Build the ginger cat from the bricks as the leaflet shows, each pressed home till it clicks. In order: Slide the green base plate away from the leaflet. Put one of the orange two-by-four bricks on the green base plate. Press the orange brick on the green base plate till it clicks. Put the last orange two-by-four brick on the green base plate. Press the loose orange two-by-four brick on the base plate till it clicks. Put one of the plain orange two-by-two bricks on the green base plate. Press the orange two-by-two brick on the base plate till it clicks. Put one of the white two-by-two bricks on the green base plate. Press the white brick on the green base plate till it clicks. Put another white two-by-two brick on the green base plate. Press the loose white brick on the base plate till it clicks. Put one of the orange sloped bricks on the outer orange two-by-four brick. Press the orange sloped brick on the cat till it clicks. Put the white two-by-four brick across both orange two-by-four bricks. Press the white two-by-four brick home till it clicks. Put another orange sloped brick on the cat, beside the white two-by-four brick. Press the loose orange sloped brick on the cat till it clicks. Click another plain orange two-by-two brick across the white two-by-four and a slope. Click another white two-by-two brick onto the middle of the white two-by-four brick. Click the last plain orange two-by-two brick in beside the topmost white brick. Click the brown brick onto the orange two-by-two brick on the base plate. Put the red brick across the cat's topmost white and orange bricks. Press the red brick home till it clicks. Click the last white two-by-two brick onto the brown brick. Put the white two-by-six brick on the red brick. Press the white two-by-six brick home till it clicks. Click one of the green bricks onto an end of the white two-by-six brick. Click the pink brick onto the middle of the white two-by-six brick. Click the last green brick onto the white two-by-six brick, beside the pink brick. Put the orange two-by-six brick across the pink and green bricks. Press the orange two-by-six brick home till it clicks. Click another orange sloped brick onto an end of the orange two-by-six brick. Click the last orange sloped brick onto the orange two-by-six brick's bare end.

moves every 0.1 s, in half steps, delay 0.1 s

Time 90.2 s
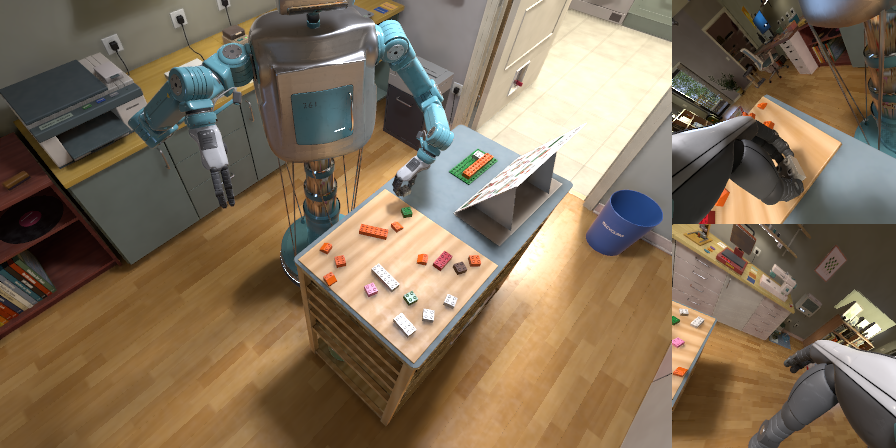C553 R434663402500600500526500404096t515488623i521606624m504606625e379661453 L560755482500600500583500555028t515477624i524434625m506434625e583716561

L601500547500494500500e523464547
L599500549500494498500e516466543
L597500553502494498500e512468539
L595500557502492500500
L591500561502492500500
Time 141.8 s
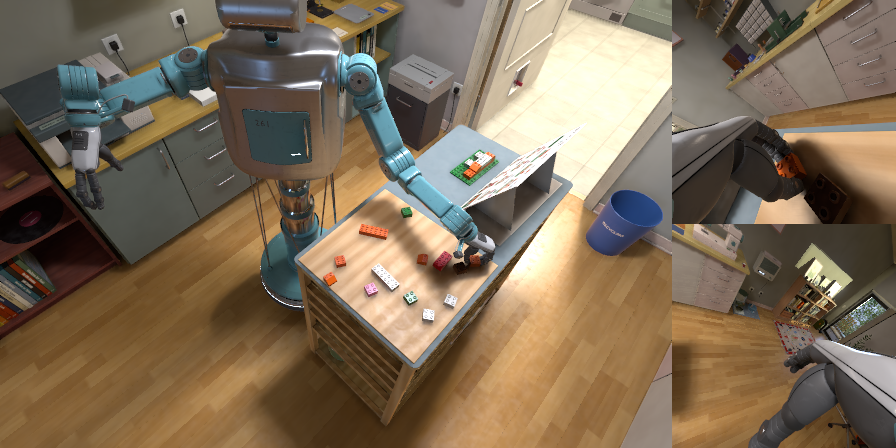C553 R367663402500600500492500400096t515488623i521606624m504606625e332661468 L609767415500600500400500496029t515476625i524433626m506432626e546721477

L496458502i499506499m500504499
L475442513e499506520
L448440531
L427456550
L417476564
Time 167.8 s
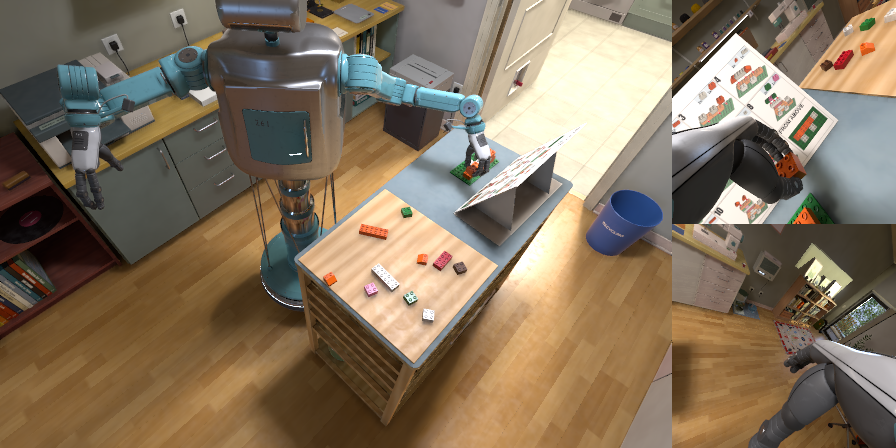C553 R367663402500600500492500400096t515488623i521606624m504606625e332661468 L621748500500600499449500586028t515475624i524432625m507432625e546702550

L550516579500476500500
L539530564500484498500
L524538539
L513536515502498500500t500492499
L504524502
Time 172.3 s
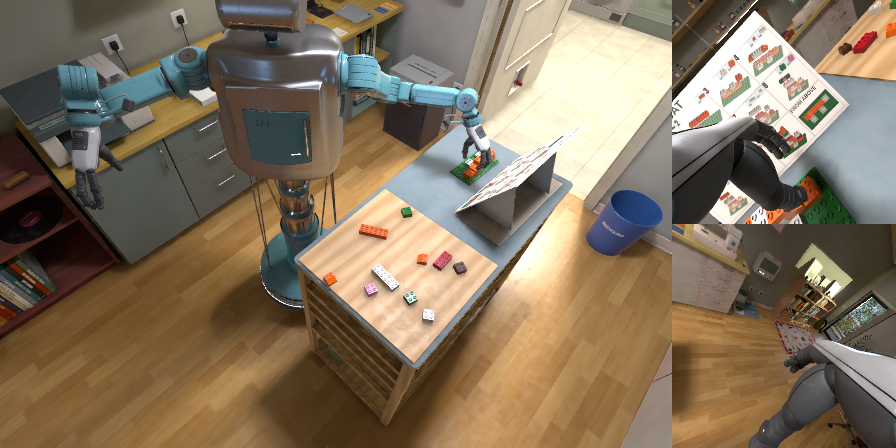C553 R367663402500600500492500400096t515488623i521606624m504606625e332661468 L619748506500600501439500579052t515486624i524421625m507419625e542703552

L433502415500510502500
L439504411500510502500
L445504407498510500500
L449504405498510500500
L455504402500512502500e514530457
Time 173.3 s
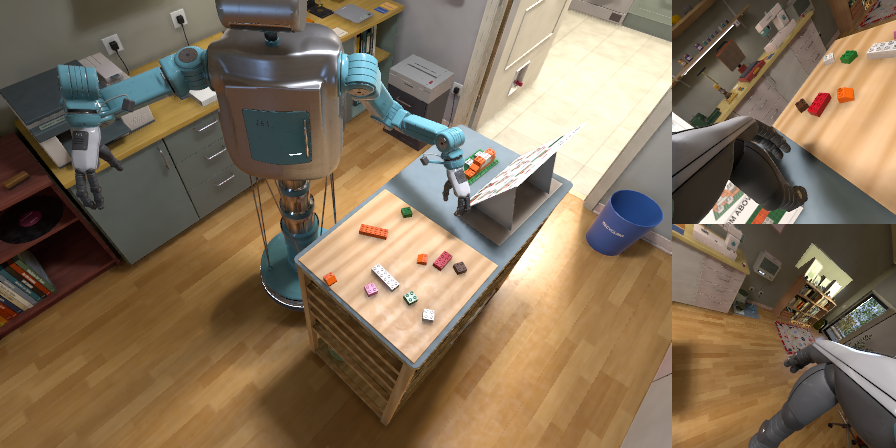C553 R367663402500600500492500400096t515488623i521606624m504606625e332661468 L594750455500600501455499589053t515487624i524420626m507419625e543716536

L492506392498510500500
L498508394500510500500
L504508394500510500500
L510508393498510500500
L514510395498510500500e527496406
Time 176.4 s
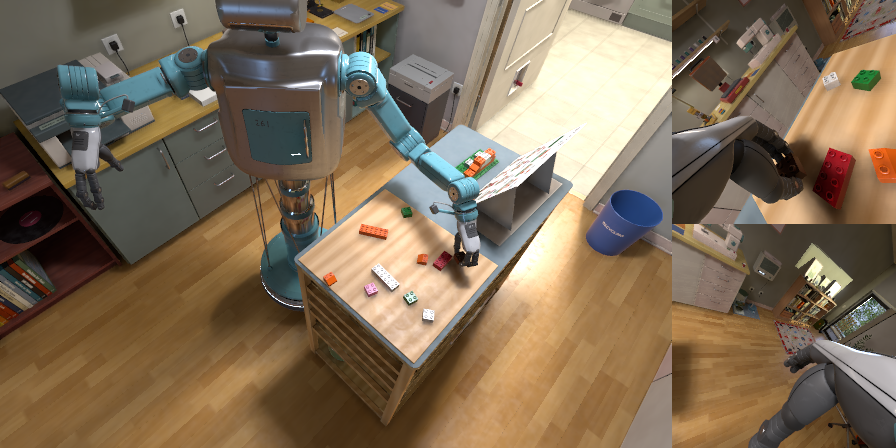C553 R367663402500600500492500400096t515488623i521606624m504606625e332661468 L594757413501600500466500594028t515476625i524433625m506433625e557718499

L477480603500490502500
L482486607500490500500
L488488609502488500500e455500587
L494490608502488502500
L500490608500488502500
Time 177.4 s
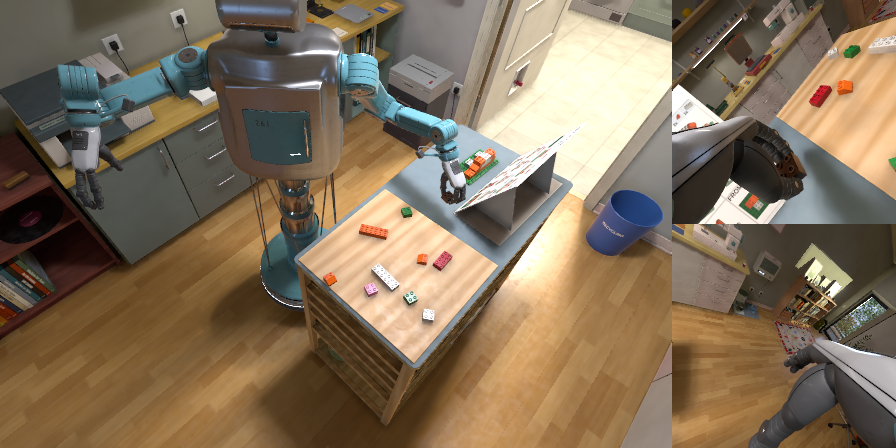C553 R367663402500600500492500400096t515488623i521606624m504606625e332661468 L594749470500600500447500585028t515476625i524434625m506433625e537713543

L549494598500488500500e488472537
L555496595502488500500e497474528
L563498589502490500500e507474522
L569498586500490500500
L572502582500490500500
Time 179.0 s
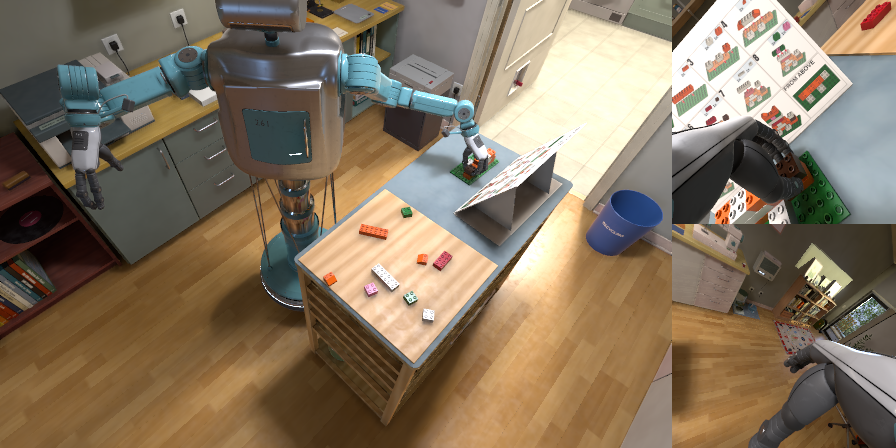C553 R367663402500600500492500400096t515488623i521606624m504606625e332661468 L624761511500600500434500575028t515476625i524434625m506433625e542705550

L504502506500496500500
L504502504
L502502502
L500504500
L500506500
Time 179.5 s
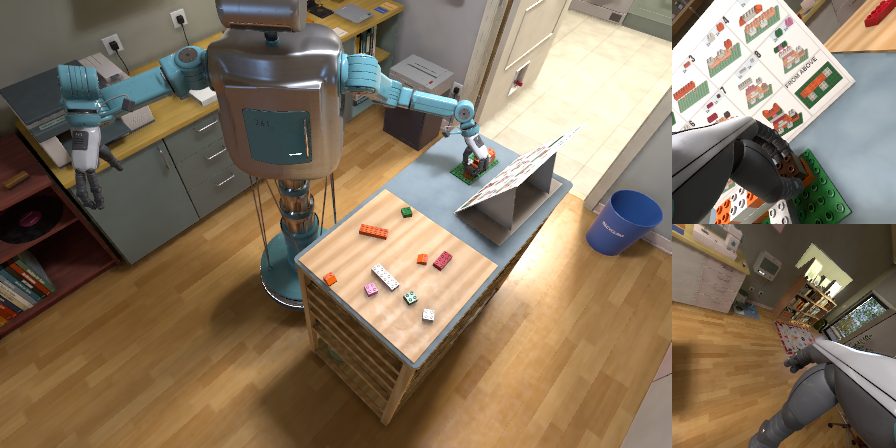C553 R367663402500600500492500400096t515488623i521606624m504606625e332661468 L625762512500600500433500574028t515476625i524434625m506433625e542705550

L500506500i499505499m500503500
L500504498
L500506498
L500506500
L500506500
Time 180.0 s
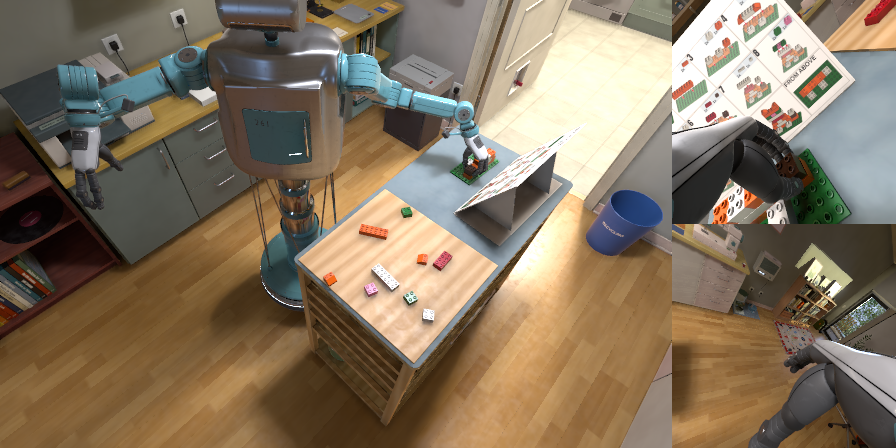C553 R367663402500600500492500400096t515488623i521606624m504606625e332661468 L625762512500600500433500574028t515476625i524434625m506433625e542705549

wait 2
L500508500t501484496i499508498m500506498
Lt502475492i498513497m500511496
L500512500t503470490i498515496m500512495
L500516500
L500520500t503471490
L500520500
hold
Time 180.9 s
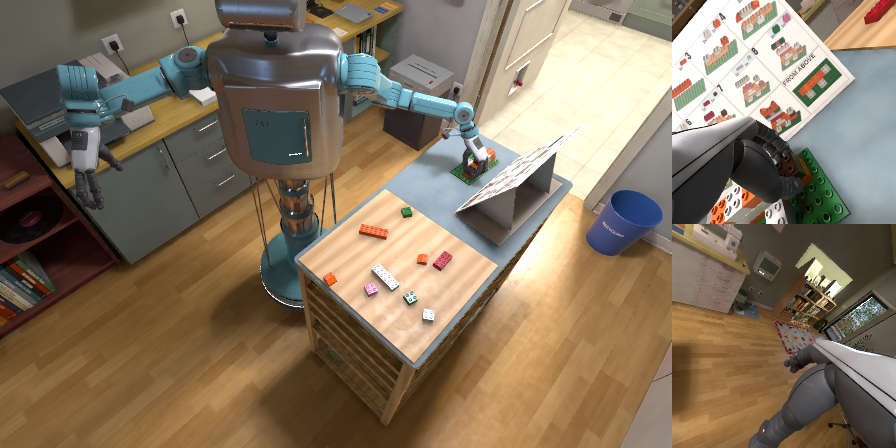C553 R366663402500600500492500400096t515488623i521606624m504606625e332661468 L625764512500600500433500574026t515475624i524435625m507434625e543705549

hold
hold
L498508500t501485496i499507498m499506498
L498500500t500499500i500500501m500500501
L500500500t500501500i500499500m500499500
Lt500501500i500499500m500499500
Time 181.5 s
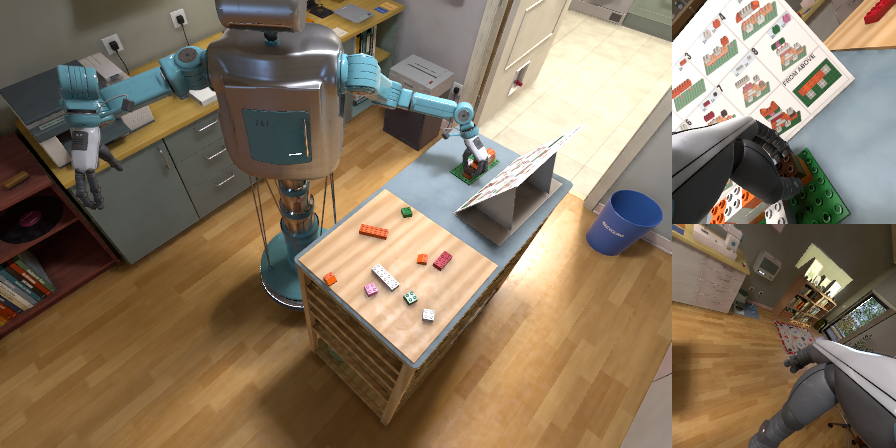C553 R367663402500600500492500400096t515488623i521606624m504606625e332661468 L625763512500600500433500574028t515476624i524434626m507433625e543705549

Lt500501499i500498499m500498499
L500498500t500502500i500497500m500497500
L500480500t500508500i500489500m500491500
L498458498t500510500i500488500m500489500
L483434491t500507500
L467424478498498500500
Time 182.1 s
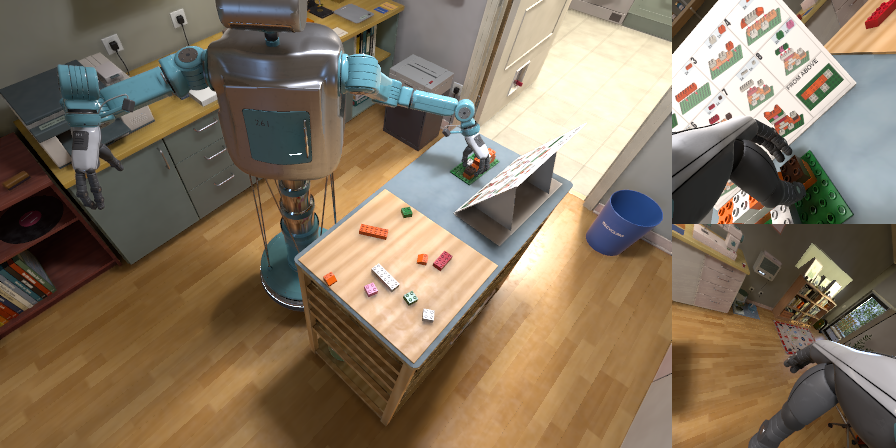C553 R367663402500600500492500400096t515488623i521606624m504606625e332661468 L625759512500600500433500574046t515484624i524424626m507424625e542704551

L444446457e463502516
L423478440500498500500e450520505
L414496428e448528495
L418500426m499500501
L424502420498498502500
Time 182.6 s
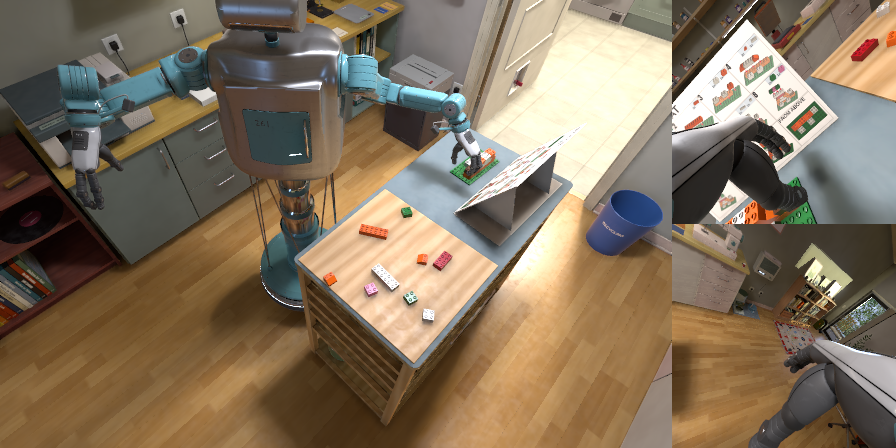C553 R367663402500600500492500400096t515488623i521606624m504606625e332661468 L609748500501600501431500573053t515487624i524420625m507420625e532705554

L427504416
L435504409500498500500
L441504405500498500500
L449506403
L457506398500498502500e515538441
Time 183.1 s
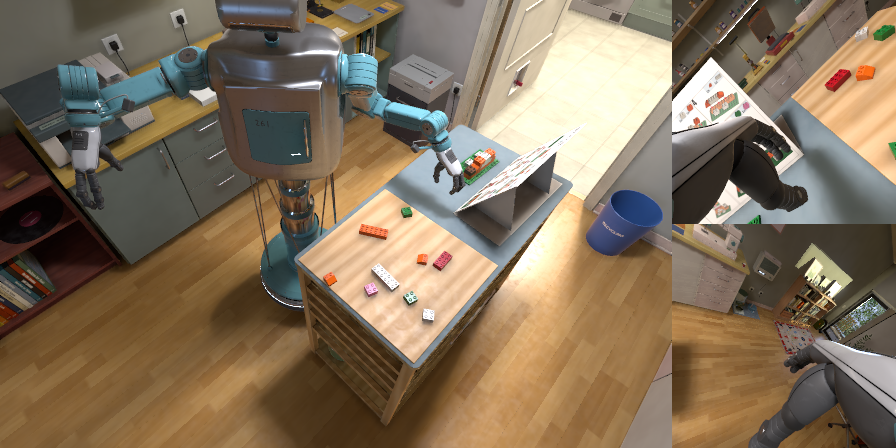C553 R367663402500600500492500400096t515488623i521606624m504606625e332661468 L590749477500600500430500571053t515487624i524420625m506420626e525715546

L466506394e545522450
L474506391500498500500e570508456
L480510393e571510444
L488510392e552520419
L496508390498498500500e535524402
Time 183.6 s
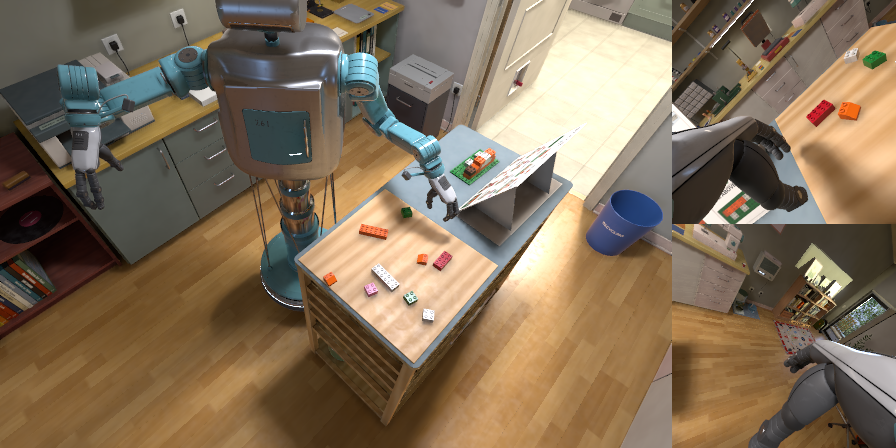C553 R367663402500600500492500400096t515488623i521606624m504606625e332661468 L582751449500600500429500570053t515487624i524420625m506420626e537721531

L502508390
L508512391500498500500
L511516399
L510524429
L506530462
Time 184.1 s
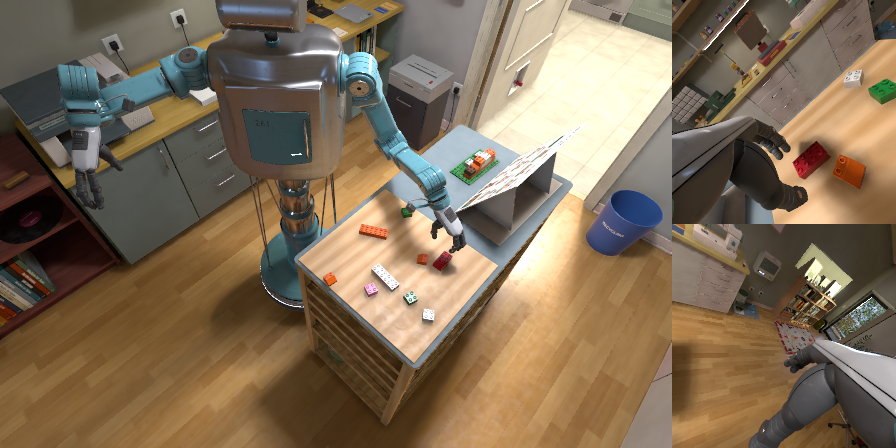C553 R367663402500600500492500400096t515488623i521606624m504606625e332661468 L582754420500600501427499569053t515487624i524420625m506420626e545725504

L501522486
hold
hold
hold
L500516500t500495500i500505500m500506500
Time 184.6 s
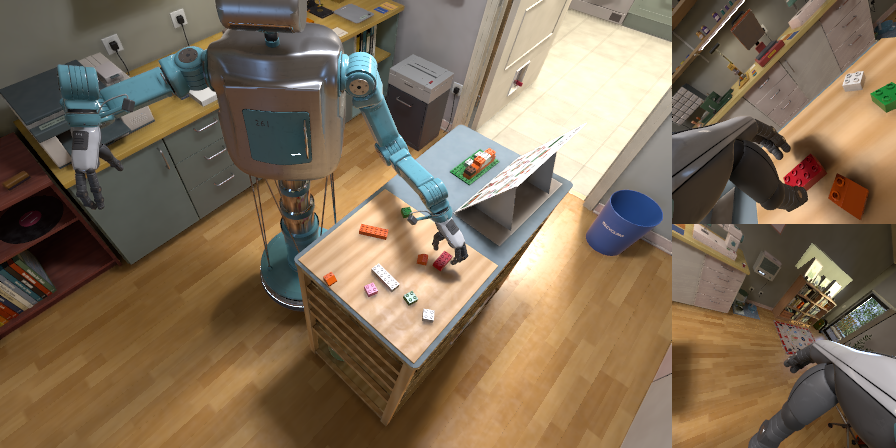C553 R367663402500600500492500400096t515488623i521606624m504606625e332661468 L583758415500600500427500569053t515487624i524420625m506420626e545725500

L500534500500498500500
L498540502t500495500i500505500m500506500
L498536500t500496500i500505500m500506500
L500526500t500496500i500505500m500506500
L500516500t500496500i500505500m500506500
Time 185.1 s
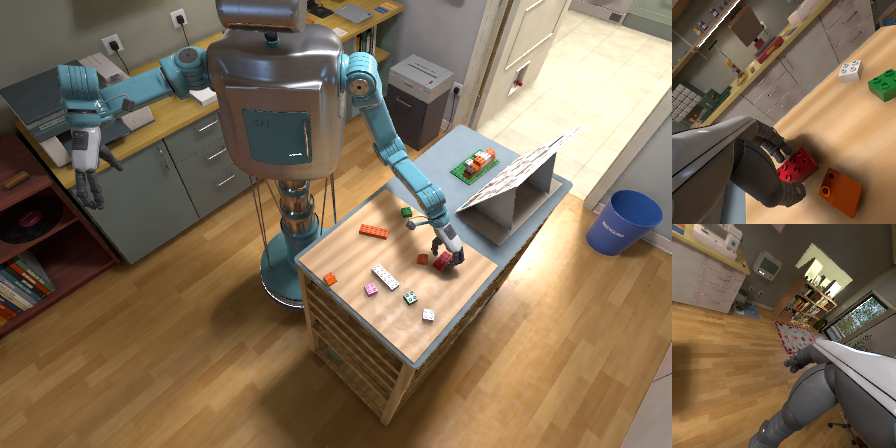C553 R367663402500600500492500400096t515488623i521606624m504606625e332661468 L583765415500600500427500568041t515482624i524426625m506427626e542726500

Lt500496500i500505500m500506500
Lt500496500i500505500m500506500
Lt500496500i500505500m500503500
Lt500501500i500505500m500500499
L500502500t500498500i500501500m500503499
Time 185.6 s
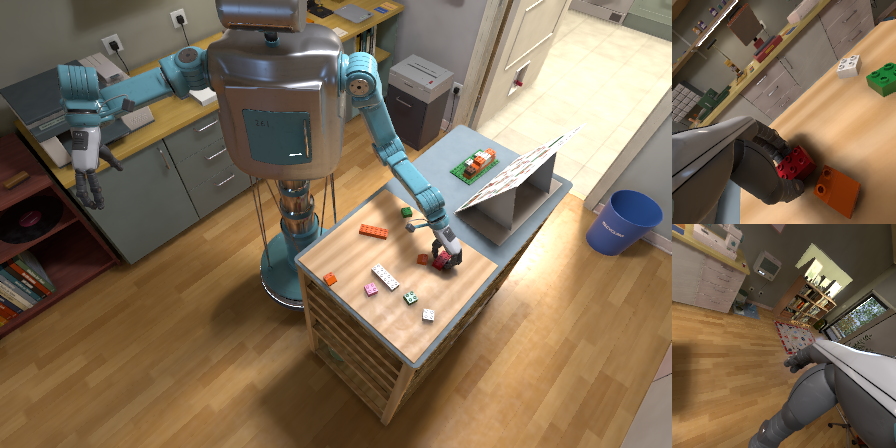C553 R367663402500600500492500400096t515488623i521606624m504606625e332661468 L583767415500600500427500568030t515478625i524433626m506434626e542726500

L500498500t500493498i499502499m500505498
L500482500t501489498i499502499m500506498
L500460504
L501442526i500503499
L501438556500502500500
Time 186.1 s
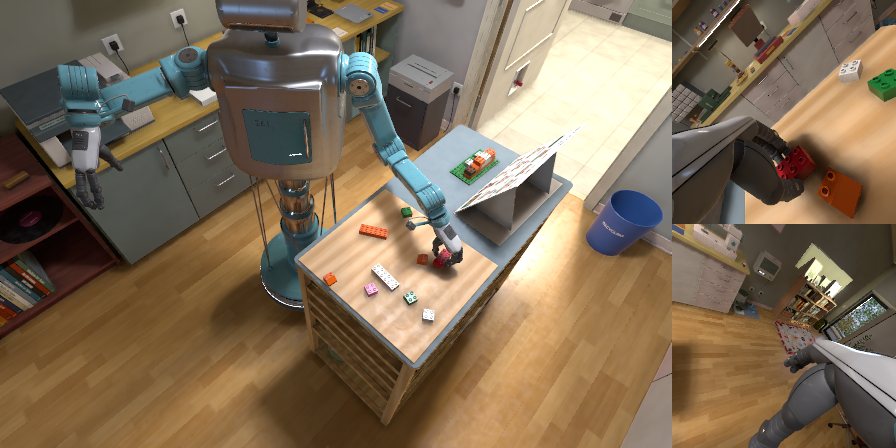C553 R367663402500600500492500400096t515488623i521606624m504606625e332661468 L583763415500600500427500568028t516477624i524434625m506435626e543726501

L500452582
L501470600500502500500
L506480606500502500500
L510484608500502500500
L516486607500504500500
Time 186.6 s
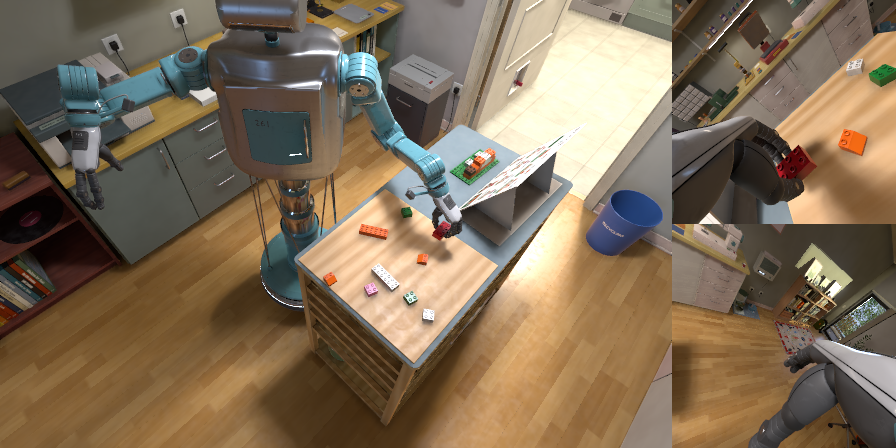C553 R367663402500600500492500400096t515488623i521606624m504606625e332661468 L583752437500600500428500569028t516477624i524434625m506435626e542723520

L522486607e489454599
L528486605502502500500e506432604
L529486603502502502500e501428596
L535486600500502502500e490432581
L543488600500502500500e477448561
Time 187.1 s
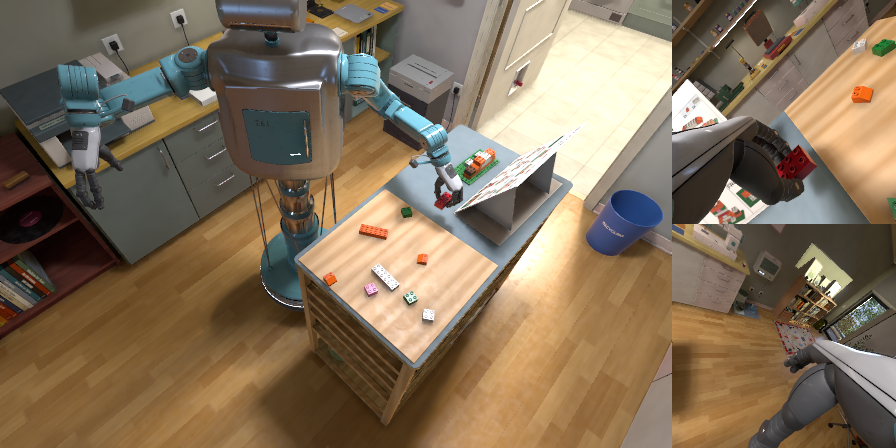C553 R367663402500600500492500400096t515488623i521606624m504606625e332661468 L589748465500600500430500571028t516477624i524434625m506435626e540709547

L549490598500502500500e481454549
L553492595500502500500e490452543
L559492591502502500500e495464528
L565492589502502500500e494490508
L569494584500502500500e502508494
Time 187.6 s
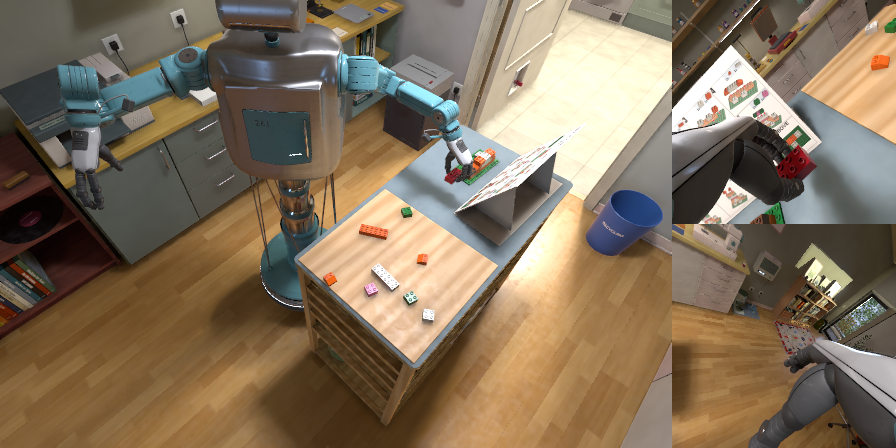C553 R367663402500600500492500400096t515488623i521606624m504606625e332661468 L603745491500600500431500573028t516477624i524434625m506435626e536696559

L570496580500504500500e515508489
L576498576e529508482
L580498574e541506478
L584500570502502498500e553494479
L584502566
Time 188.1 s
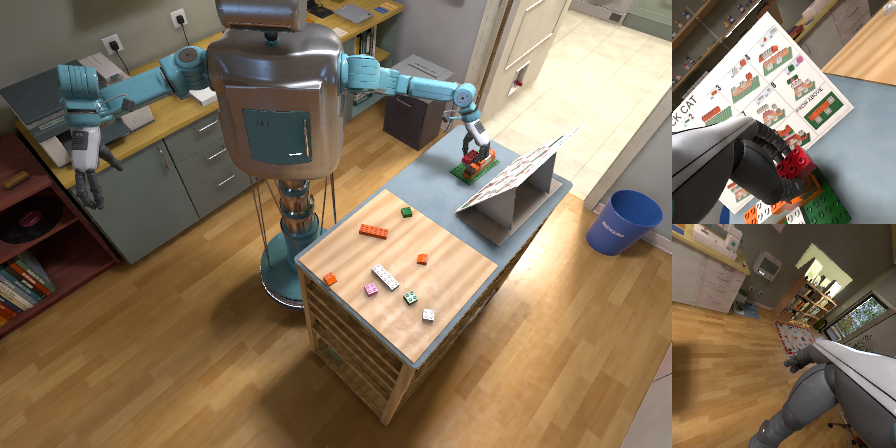C553 R367663402500600500492500400096t515488623i521606624m504606625e332661468 L622744512499600500433500574028t516477624i524434625m506435626e542698556

L575512556502502500500
L562524545
L537534526t499491499m500505499
L513536511
L500524502
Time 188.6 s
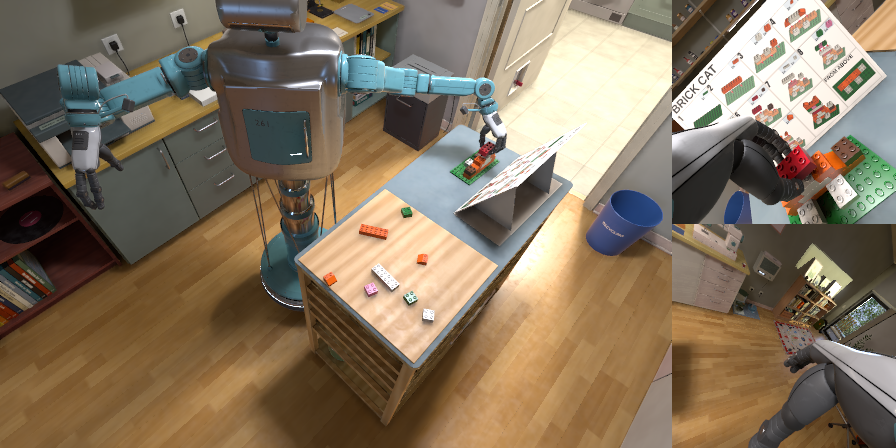C553 R367663402500600500492500400096t515488623i521606624m504606625e332661468 L640748525499600500434500576028t516477624i524434625m506435626e556695549

hold
hold
hold
L500500500500502500500
L502502500500504500500
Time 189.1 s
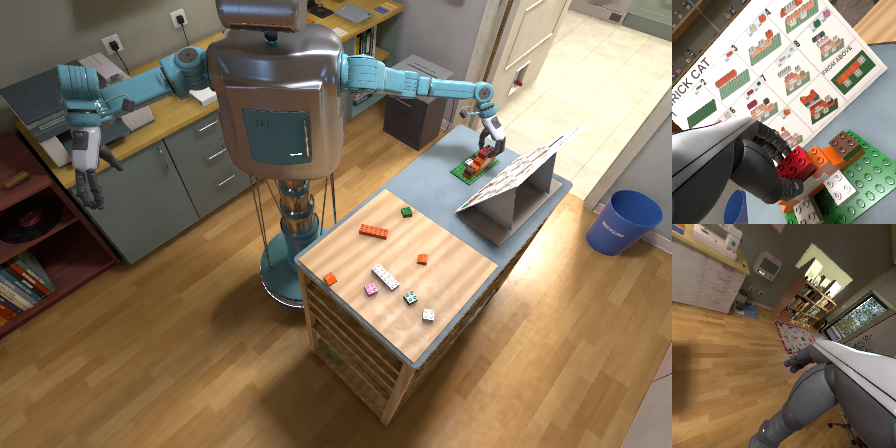C553 R367663402500600500492500400096t515488623i521606624m504606625e332661468 L640752525500600500434500575028t515477625i524434625m506435626e556696548

L502504500500504500500
L500506500
L500506500
hold
L500506500
L500508500t501491498
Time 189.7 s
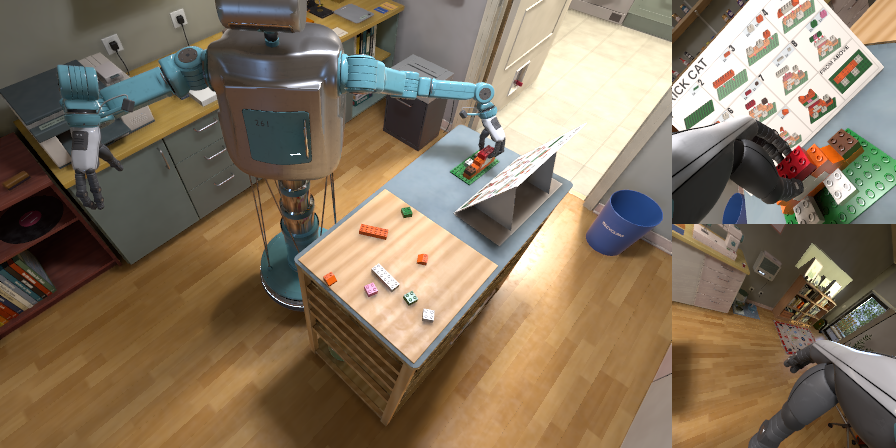C553 R367663402500600500492500400096t515488623i521606624m504606625e332661468 L640752525500600500436500577028t515477625i524434625m506435626e557696548

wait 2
L500502500
L500498498
L500500498
L500504500
L500504500
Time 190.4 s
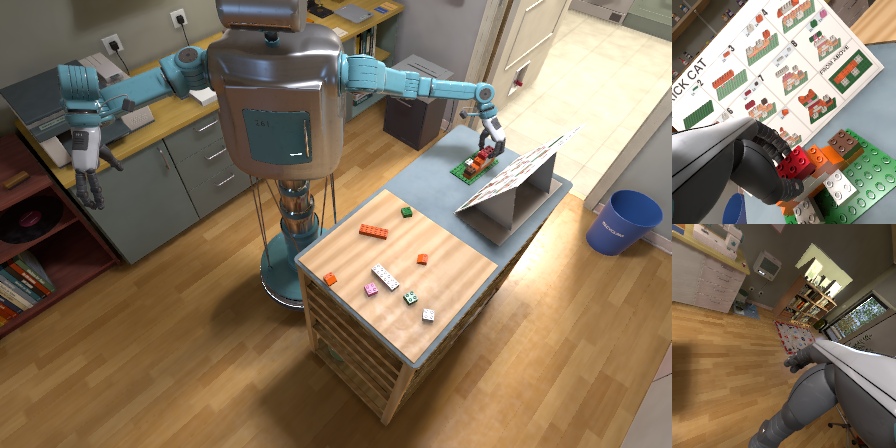C553 R367663402500600500492500400096t515488623i521606624m504606625e332661468 L640752525500600500436499577028t515477625i524434625m506435626e557696548

L500504500
L500506500
L500508500
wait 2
L500502500t501493499i500502500m500504499
L500500500t500498500i500501500m500501500
L500500500t500501500i500499500m500499500
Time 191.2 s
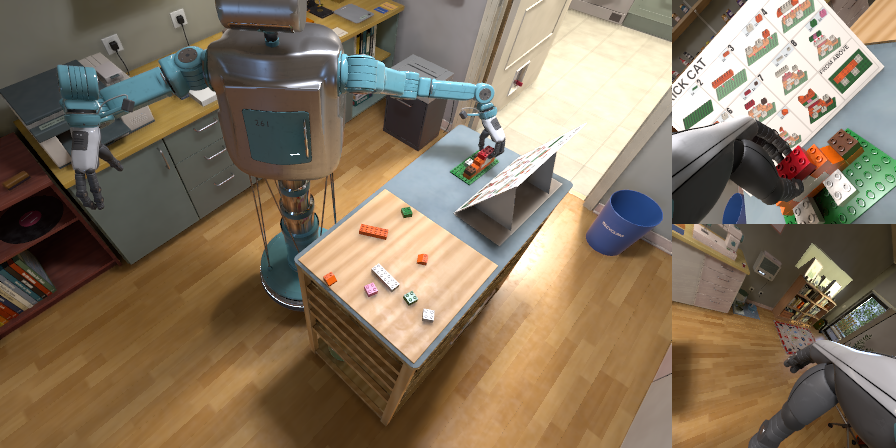C553 R367663402500600500492500400096t515488623i521606624m504606625e332661468 L640753525500600500436500577028t515477625i524434625m506435626e557696548

L500498500t500501500m500499500
L500492500t500502500i500498500m500498500
L500482500t500502500i500497500m500497500
L502466498t500505500i500494500m500493500
L506458494t500509500i500489500m500487499
L517470477t500507500i500490500
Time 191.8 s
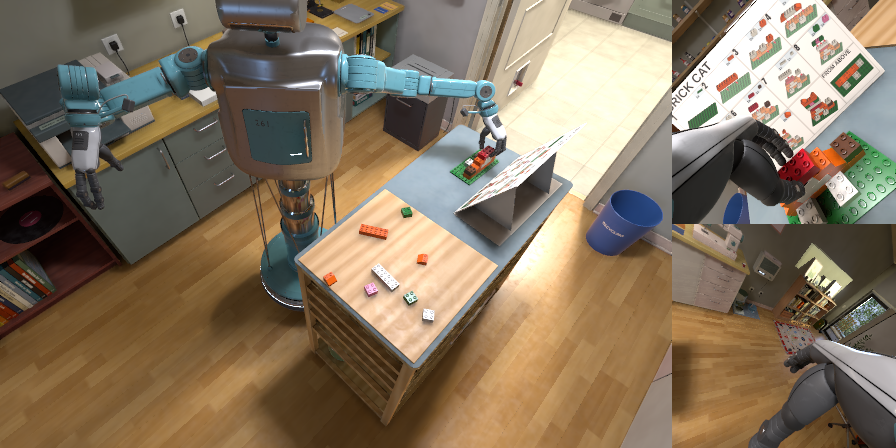C553 R367663402500600500492500400096t515488623i521606624m504606625e332661468 L640749525500600500436500577036t515481625i524430625m506431626e557695549

L528488464t500503499
L524502471
L513510483t500499500
L506516494
L502520500
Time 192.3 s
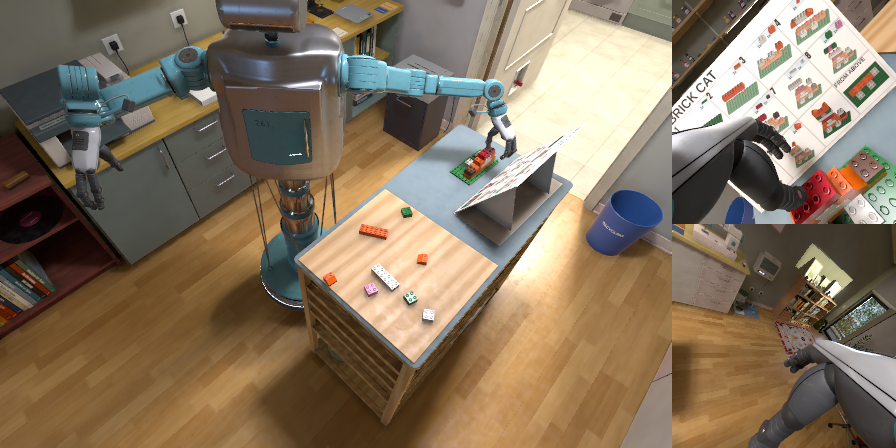C553 R367663402500600500492500400096t515488623i521606624m504606625e332661468 L645746518499600500436499577052t515487624i524420625m506420625e562693546

L500522500
L500522498
L500528500
L502534500
Lt501498500
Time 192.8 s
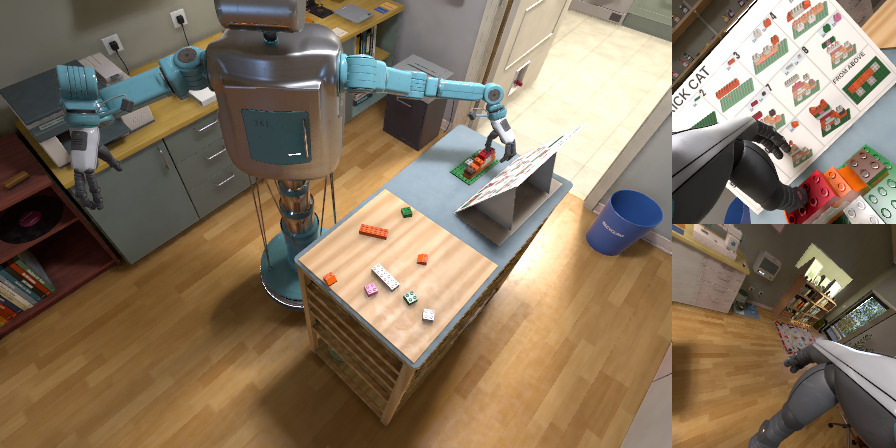C553 R366663402500600500492500400096t515488623i521606624m504606625e332661468 L645749518500600501436499577054t514488624i524420625m506420625e563694544

L498528504t501496500
Lt502495500
L498526504496500498500t502494501
L498526504t502494501
Lt502493501
L496520504t502492501
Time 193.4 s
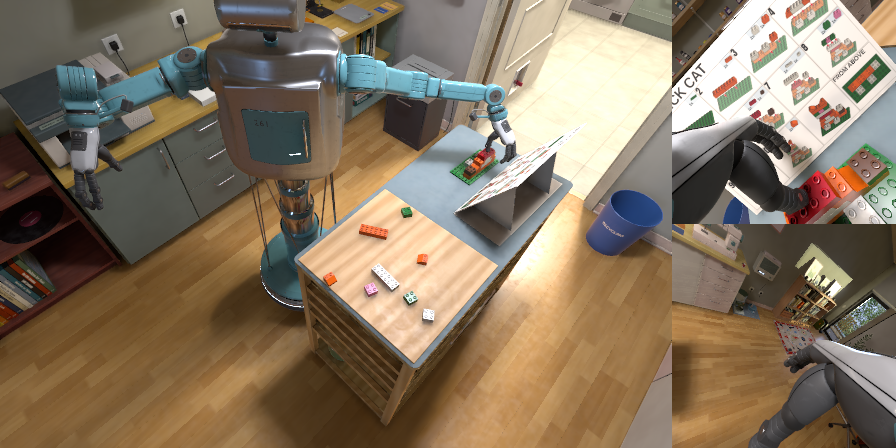C553 R366663402500600500492500400096t515488623i521606624m504606625e332661468 L646749518499600502436498577055t515490624i524420625m506420625e564693543

L496506506
L496490504t502493500
L498470500t502494500
L481460483496502496500t500499500
L452466458498506498500t499503500
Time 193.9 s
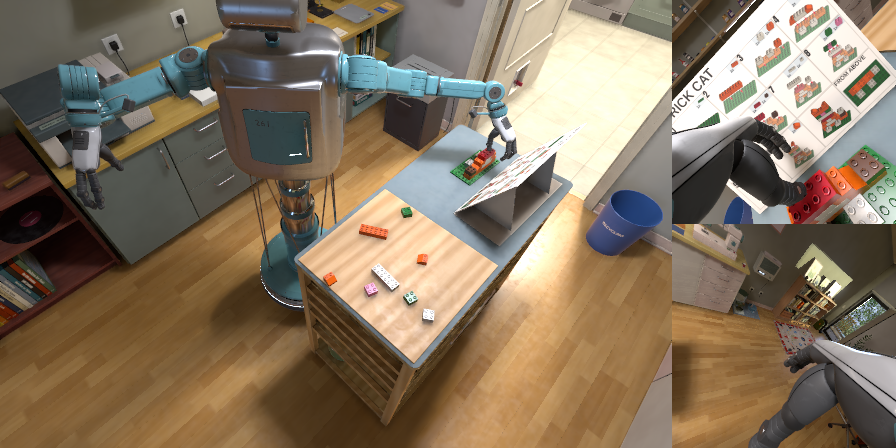C553 R367663402500600500492500400096t515488623i521606624m504606625e332661468 L645745518499600501436499577047t516482625i524420625m506420625e562693545

L429480440500510500500t499505500
L420492430500514500500
L418500426498516500500
L418502424498516502500
L422502422500516502500
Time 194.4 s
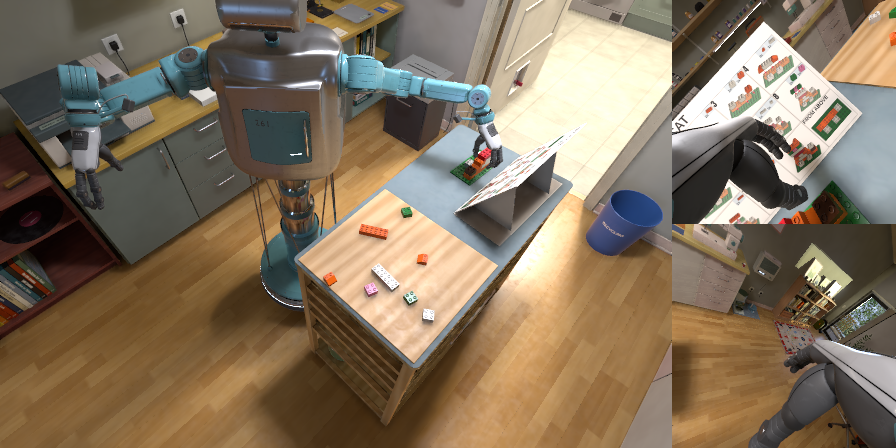C553 R367663402500600500492500400096t515488623i521606624m504606625e332661468 L626742501501600500445500583052t515486625i524420625m506420625e551697552

L424502420500516502500
L428504418498516500500
L430504418498516500500
L431504416500516502500
L435504411500518502500
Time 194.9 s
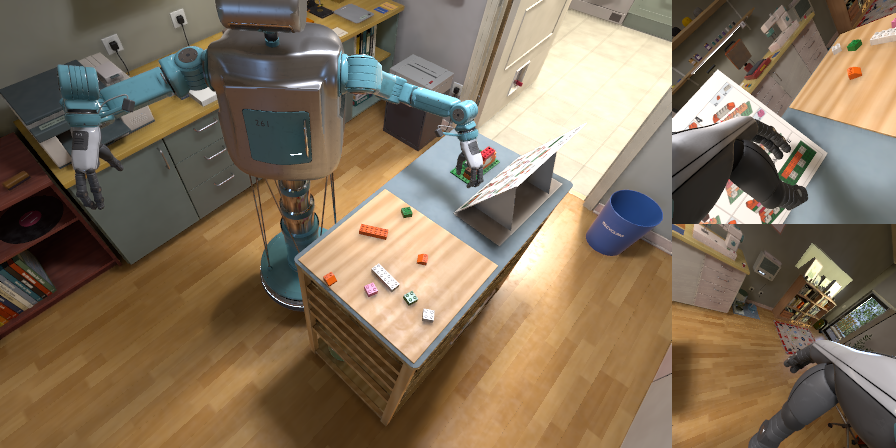C553 R367663402500600500492500400096t515488623i521606624m504606625e332661468 L606742480500600500458500591052t515486625i524420625m506420625e546701551

L437506409498518500500
L439506409498518500500
L443506407500518500500
L447506407500518502500
L449508405500518502500
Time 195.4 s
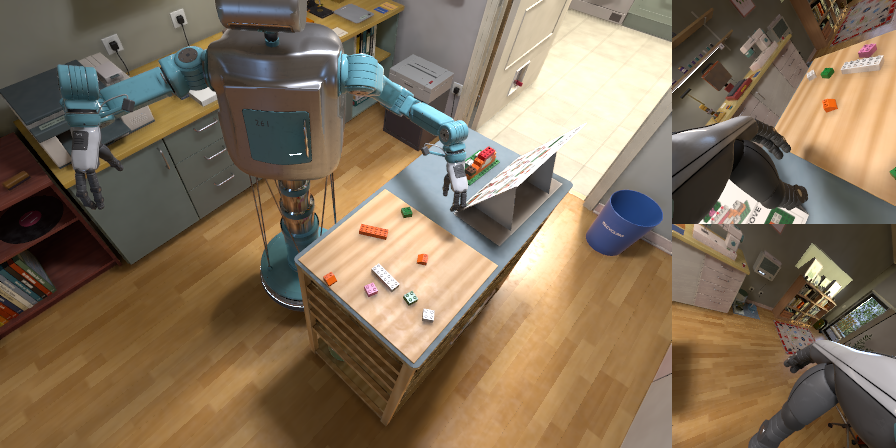C553 R367663402500600500492500400096t515488623i521606624m504606625e332661468 L590744455500600500473500596052t515486625i524420625m506420625e551706542

L453508402500518500500e530524430
L455508400498518500500
L459508398498518500500
L463510398500516500500
L465510398500516500500
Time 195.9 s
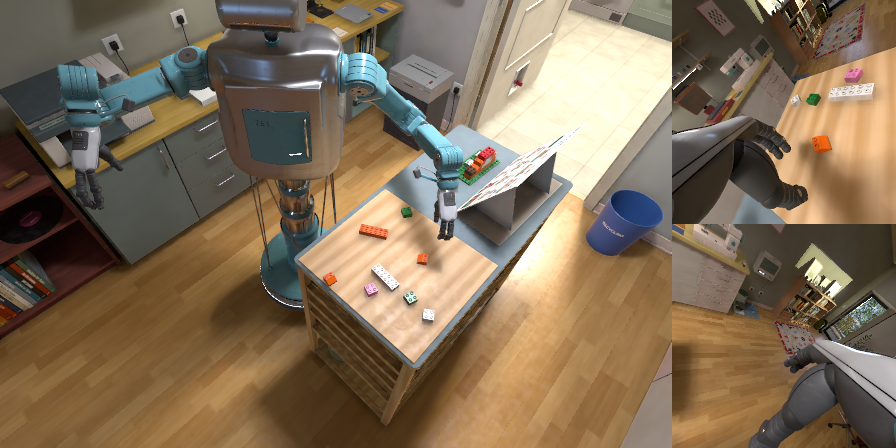C553 R367663402500600500492500400096t515488623i521606624m504606625e332661468 L578746429500600500489500599052t515486625i524420625m506420625e560712523

L467512398498518500500
L470512395498518500500
L474512395498516500500
L478512395498516500500
L480512393498516502500e488496394
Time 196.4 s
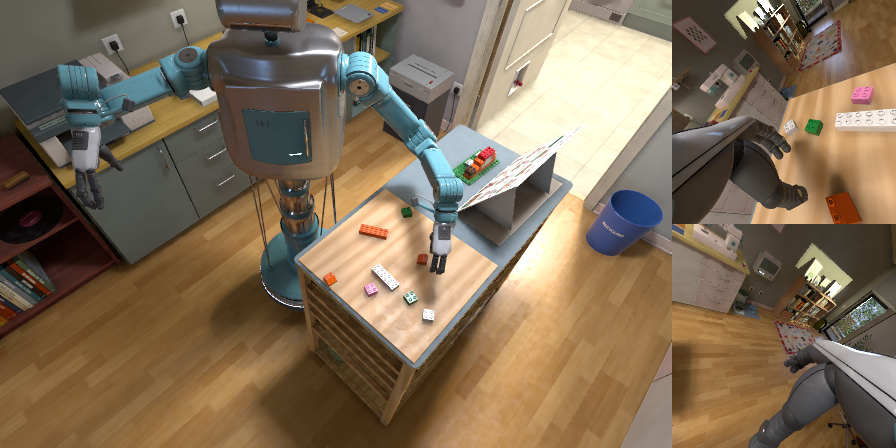C553 R367663402500600500492500400096t515488623i521606624m504606625e332661468 L570749401501600500504500600052t515486625i524420625m506420625e565712498

L482512391498516502500e478492391
L482516393500514500500e470486389
L484518395500514500500
L487524413498512500500
L491532444498508500500
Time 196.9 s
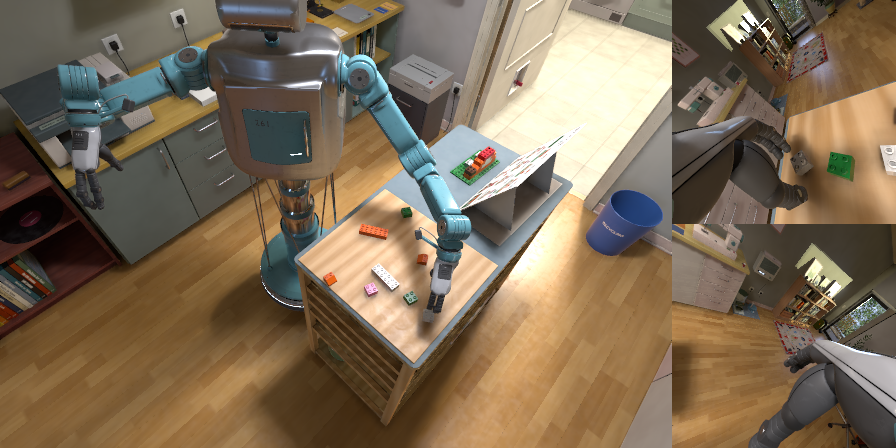C553 R367663402500600500492500400096t515488623i521606624m504606625e332661468 L566753373500600501518499598052t515486625i524420625m506420625e560708468

L493530474498506500500
L495516490
hold
hold
hold
L500518502t500495500i500505500m500505500
